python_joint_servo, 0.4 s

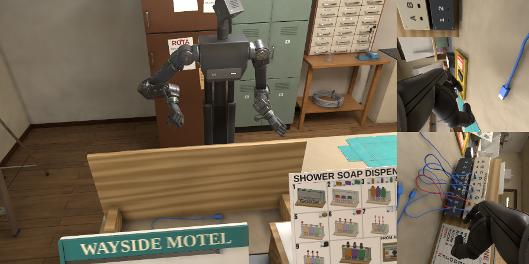R joints -6 52 -1 136 27 -63 -27, 468 -304 247, 56 -47 -68, 64 77 0, 16, tips 14 20 91, 14 60 91, 5 37 63, -9 34 56, -18 33 49. L joints -17 10 -12 127 -40 -74 -5, 389 294 110, 5 73 -68, -100 7 0, 16, tips 14 -20 91, 14 -60 92, 6 -36 62, -8 -33 56, -18 -33 50. Torso joints 817. Base. Camera 1718 -228 1019, -84 3 -54, 7 100 -4
right.servo_j([-0.098, 0.900, -0.011, 2.376, 0.474, -1.096, -0.476])
right.gripper.move(0.016)
right.move_thumb(0.014, 0.020, 0.091)
right.move_index(0.014, 0.060, 0.091)
right.move_middle(0.005, 0.037, 0.063)
right.move_ring(-0.009, 0.034, 0.056)
right.move_little(-0.018, 0.033, 0.049)
left.servo_j([-0.302, 0.177, -0.203, 2.215, -0.698, -1.289, -0.093])
left.gripper.move(0.016)
left.move_thumb(0.014, -0.020, 0.091)
left.move_index(0.014, -0.060, 0.092)
left.move_middle(0.006, -0.036, 0.062)
left.move_ring(-0.008, -0.033, 0.056)
left.move_little(-0.018, -0.033, 0.050)
torso.move(0.817)
base.move(0.000, 0.000, 0.000)

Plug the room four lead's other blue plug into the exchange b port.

right.move_thumb(0.014, 0.019, 0.090)
right.move_ring(-0.009, 0.033, 0.056)
left.servo_j([-0.324, 0.174, -0.205, 2.115, -0.735, -1.198, -0.009])
left.move_middle(0.006, -0.036, 0.063)
left.move_little(-0.018, -0.033, 0.049)
